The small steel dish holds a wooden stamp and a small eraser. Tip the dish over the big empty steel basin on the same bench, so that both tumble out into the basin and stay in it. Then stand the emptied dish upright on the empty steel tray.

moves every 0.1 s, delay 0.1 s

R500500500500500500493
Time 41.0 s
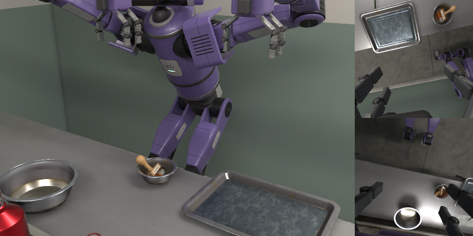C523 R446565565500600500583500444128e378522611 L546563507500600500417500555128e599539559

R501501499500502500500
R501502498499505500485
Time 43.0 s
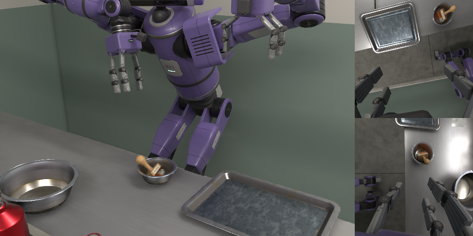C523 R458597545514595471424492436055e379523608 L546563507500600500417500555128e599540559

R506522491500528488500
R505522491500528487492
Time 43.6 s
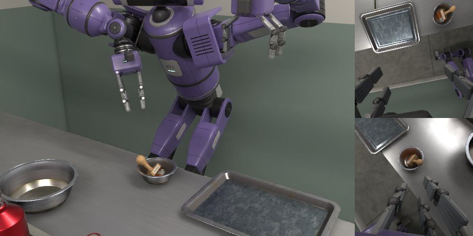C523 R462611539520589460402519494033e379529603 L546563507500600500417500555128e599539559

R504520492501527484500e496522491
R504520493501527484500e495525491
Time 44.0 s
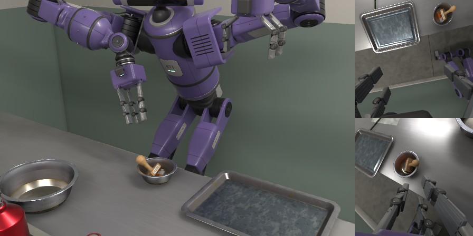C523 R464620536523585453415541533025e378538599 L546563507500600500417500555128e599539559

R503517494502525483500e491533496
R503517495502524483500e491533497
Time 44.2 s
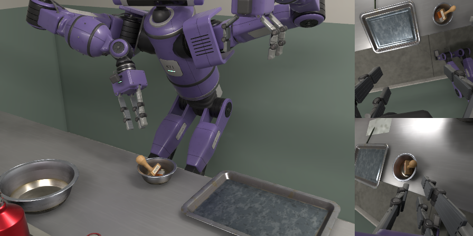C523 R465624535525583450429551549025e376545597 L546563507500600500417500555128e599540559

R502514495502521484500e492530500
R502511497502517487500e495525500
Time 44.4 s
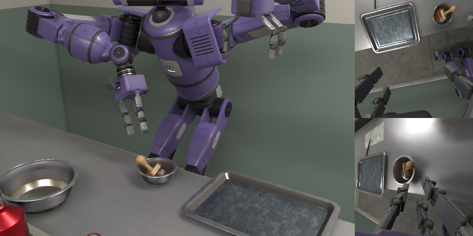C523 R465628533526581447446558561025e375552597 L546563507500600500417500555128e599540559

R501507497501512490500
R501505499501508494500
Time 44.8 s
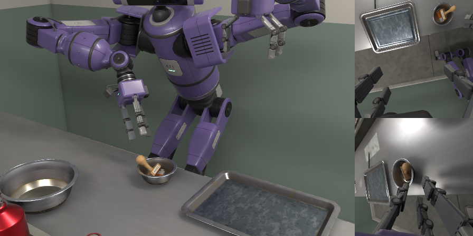C523 R466630532527578444465562570025e373561597 L546563507500600500417500555128e600539560

hold
R500500499
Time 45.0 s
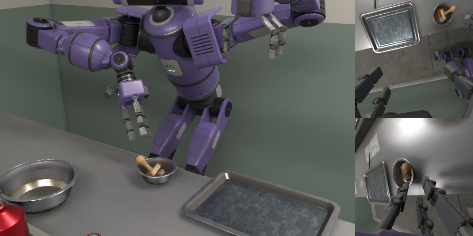C523 R466631532528578444465562570025e373562597 L546563507500600500417500555128e600539560

R503503496
R507507491
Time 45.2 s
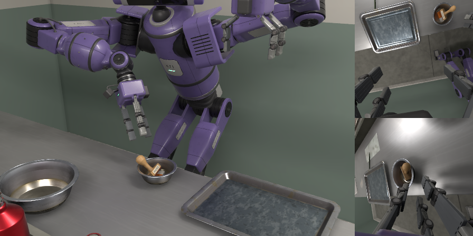C523 R466631532528578444465562570025e373562597 L546563507500600500417500555128e600539560

R509514485
R510520481e513515484
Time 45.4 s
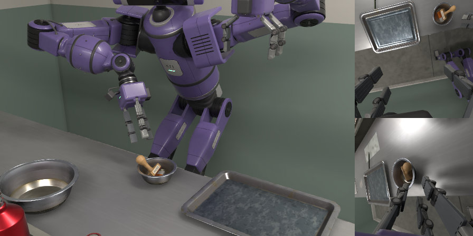C523 R468633530528578444465562570025e374563595 L546563507500600500417500555128e600539560

R510524481e513514484
R509524482
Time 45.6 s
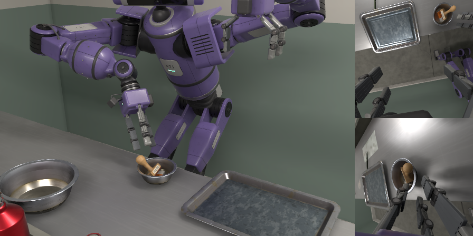C523 R470638525527578444465562570025e377567591 L546563507500600500417500555128e600539559

R507521485
R506517488
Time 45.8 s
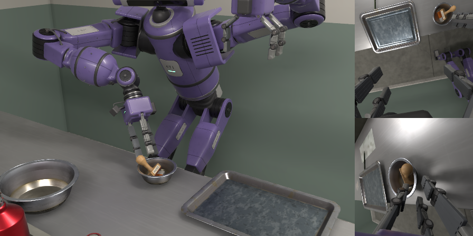C523 R472643521527578444465562570025e380570588 L546563507500600500417500555128e599540559

R504512492
R502507494
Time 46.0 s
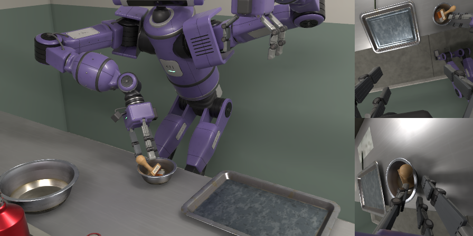C523 R473647519527578444465562570025e382574586 L546563507500600500417500555128e599540559

R501503497
hold
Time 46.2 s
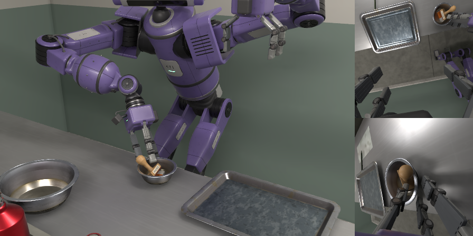C523 R474648518528578444465562570025e383575586 L546563507500600500417500555128e599540559

hold
R500500501500500500475
hold
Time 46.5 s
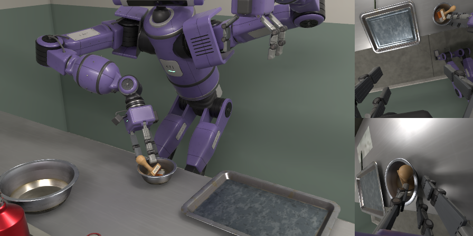C523 R474648518528578444465562570025e383576586 L546563507500600500417500555128e599540559

R500500500
hold
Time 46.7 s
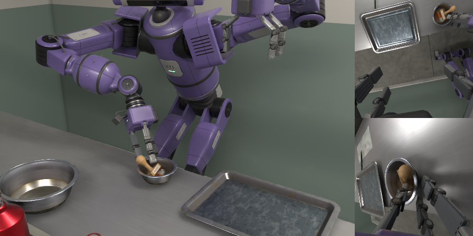C523 R474648518528578444465562570025e383576586 L546563507500600500417500555128e599540559

hold
hold
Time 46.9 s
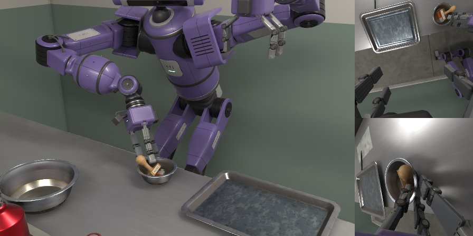C523 R474648518528578444465562570006e383576586 L546563507500600500417500555128e599540559

hold
hold
hold
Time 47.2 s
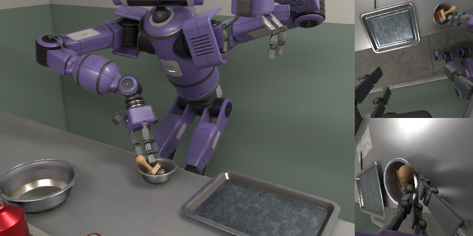C523 R474648518528578444465562570004e383576586 L546563507500600500417500555128e599540559

hold
R500495500e500493500
R499488500e500488500
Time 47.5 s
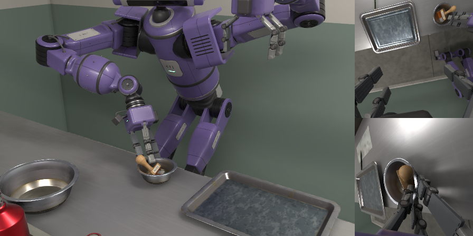C523 R474648518527578444465562570004e383576586 L546563507500600500417500555128e599540559

R498477499e497481502
R495468498e496475504
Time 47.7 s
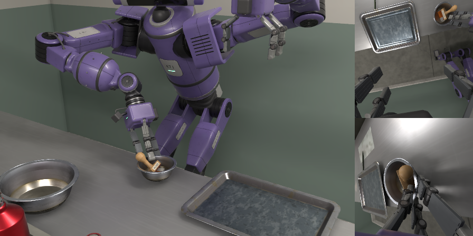C523 R474645518528578444465562570004e383573586 L546563507500600500417500555128e599539559

R487461496e491469510
R478459495e486468517
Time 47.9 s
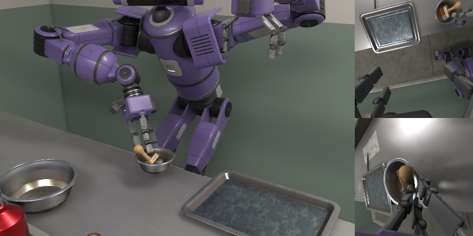C523 R472637517528578444465562570004e382568586 L546563506500600500417500555128e599539559

R468464491e483471522
R460472488e483477524
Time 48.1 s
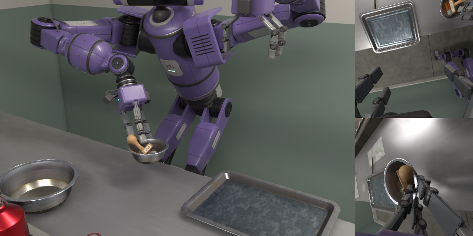C523 R466628516528578444465562570004e379560590 L546563507500600500417500555128e599539559

R455482487e483486524
R452487486e483492524
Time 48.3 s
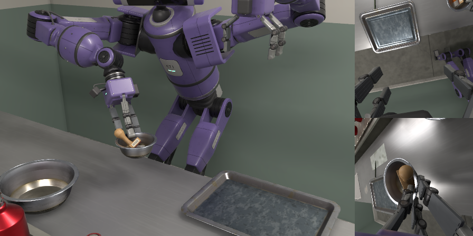C523 R457622513528578444465562570004e375555595 L546563507500600500417500555128e600539559

R451493487e485496522 Le499499500
R451495486500501502500
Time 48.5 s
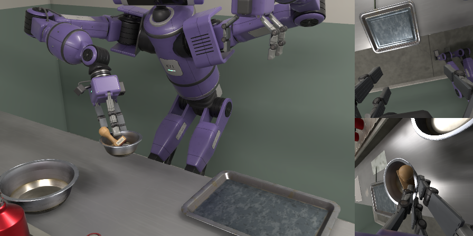C523 R447620510528578445465562570004e371553600 L546563507500600500417500555128e600539560

R451497486500501505500
R451498486500500506500
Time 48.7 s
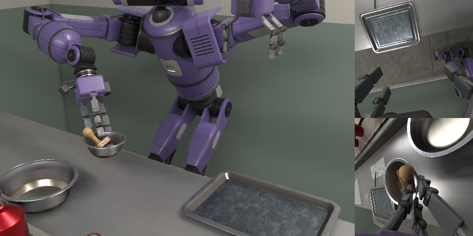C523 R436620507526579445464561571004e369553605 L546563507500600500417500555128e599539560

R450499486500500507500
R450500486500500508500e498499504
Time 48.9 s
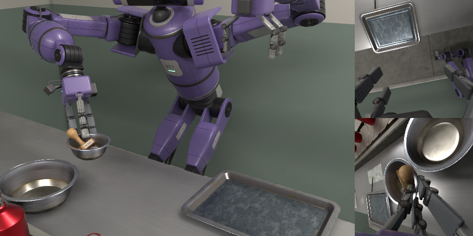C523 R425619504522580445461559571004e367553607 L546563507500600500417500555128e599539560

R450500486500501507500e498499504
R451501486500501506500e498502503
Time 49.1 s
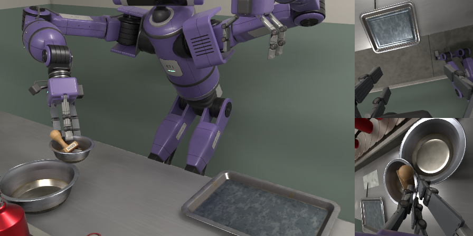C523 R414619500518582445458557571004e366553608 L546563507500600500417500555128e600539560

R451502486500500506500
R452502486500500505500
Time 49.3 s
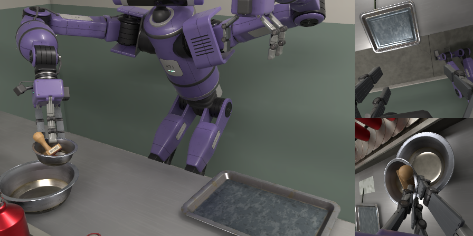C523 R403620497514583445456555571004e366553609 L546563507500600500417500555128e600539560

R457502488
R465502490499501502500
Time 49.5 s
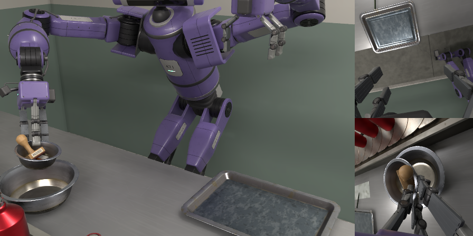C523 R393620494512583446454553571004e366555608 L546563507500600500417500555128e600539560

R476501493
R486501496
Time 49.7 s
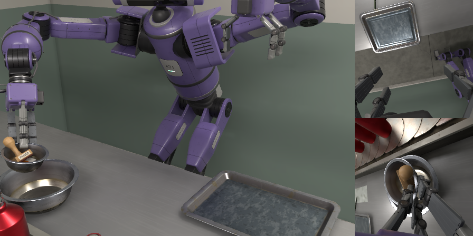C523 R386621492511583446454553571004e366557608 L546563507500600500417500555128e600539560

R493500498
hold
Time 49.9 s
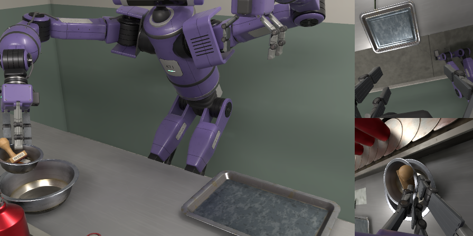C523 R383621491510583445454553571004e366558608 L546563507500600500417500555128e599539560

hold
hold
R499498500500499502500
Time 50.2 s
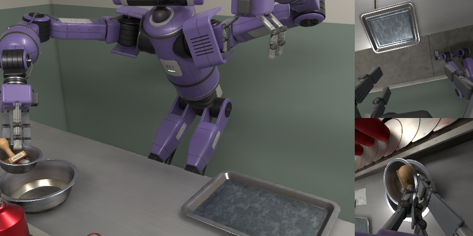C523 R383621491510583445454553571004e366558608 L546563507500600500417500555128e599539560

R498498501500499505500
R497497501501500510500
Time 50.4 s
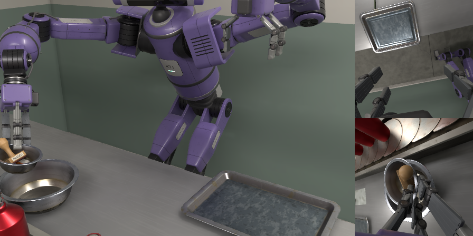C523 R383621491510583445453552571004e366558608 L546563507500600500417500555128e599539560

R496496501501500514500
R497496501501500517500
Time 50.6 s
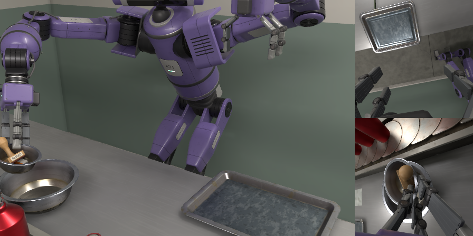C523 R382620491504584446449548571004e366556607 L546563507500600500417500555128e599539560

R498497501502500518500e510482491
R499497500502500518500
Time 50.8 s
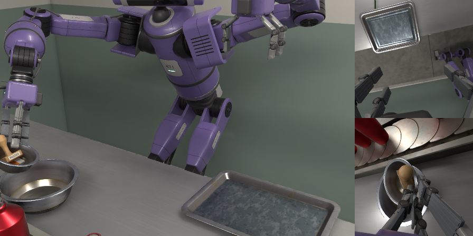C523 R381620491493584446443541571004e368553606 L546563507500600500417500555128e599539560

R499496501501500517500
R501497501501500517500
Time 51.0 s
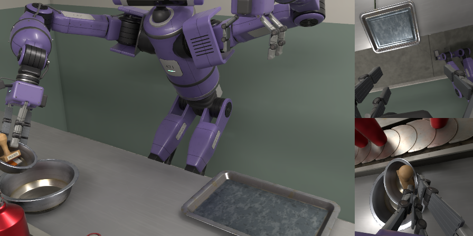C523 R381619491481583447438532572004e370549603 L546563507500600500417500555128e599539560

R503498500501501518500
R505499499502500518500 L500500500
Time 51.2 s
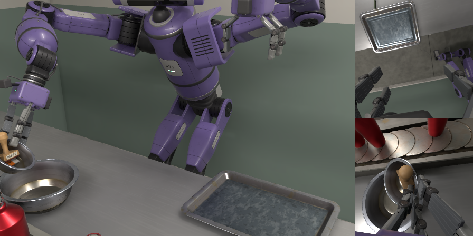C523 R381618492471580448435523572004e372547601 L546563507500600500417500555128e599539560

R505500500502500518500
R506501500501500518500e518495481
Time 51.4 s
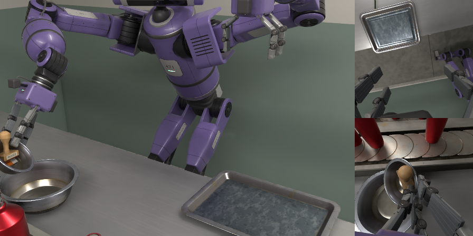C523 R382618491460576449432513572004e376546597 L546563507500600500417500555128e599539560

R507503500501500518500e520496480
R508502499501500517500
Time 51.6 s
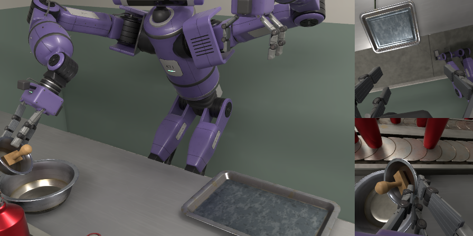C523 R383618491450570449431503572004e380545594 L546563507500600500417500555128e599539560

R508503499502500517500
R509503499502500518500
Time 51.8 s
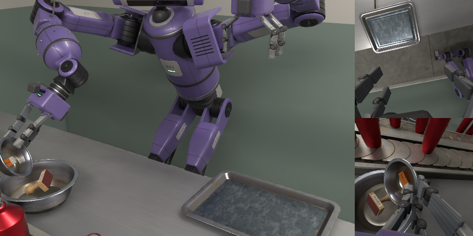C523 R385619491441563449431493572004e384545589 L546563507500600500417500555128e599539560

R510503500501501518500
R512502499501500518500
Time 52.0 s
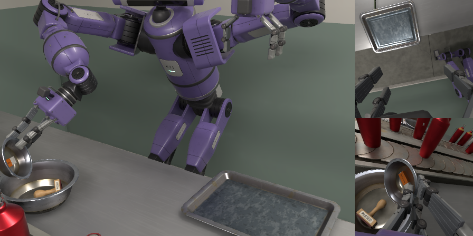C523 R387620491433555450433483572004e389546585 L546563507500600500417500555128e599539560

R513501499502500518500
R514501499502500517500
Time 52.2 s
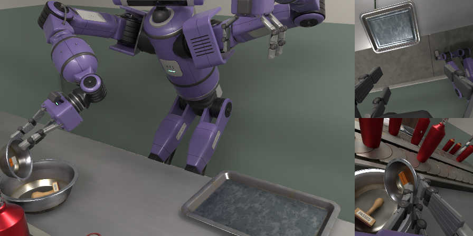C523 R389620491426545451436474572004e394547580 L546563507500600500417500555128e599539560

R514502499501500517500e530510480
R513503499501500518500
